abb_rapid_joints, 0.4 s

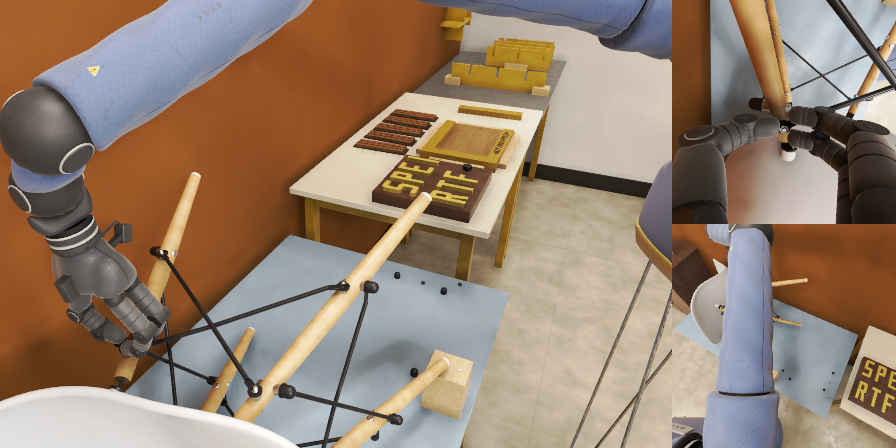R joints 104 3 -134 58 -67 39 -12, 950 -52 354, -14 -4 -99, -91 40 11, 8, tips 0 -16 159, 15 14 160, -15 15 160. Torso joints 756. Base. Camera 686 528 889, -5 -86 -51, -100 6 0
MoveAbsJ [104.5,2.6,-133.8,57.5,-67.1,39.5,-12.1], vmax, fine, tool0;
g_MoveTo 8.5;
Set_thumb [0.0,-16.3,158.6];
Set_index [15.2,14.1,159.5];
Set_middle [-15.2,15.2,160.4];
Set_torso [756.2];
Set_base [0.0,0.0,0.0];

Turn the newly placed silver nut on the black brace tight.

MoveAbsJ [107.7,-0.5,-141.5,61.1,-59.8,40.3,-39.4], vmax, fine, tool0;
g_MoveTo 0.0;
Set_thumb [0.0,-10.3,158.7];
Set_index [15.2,8.5,159.9];
Set_middle [-15.2,9.2,160.4];
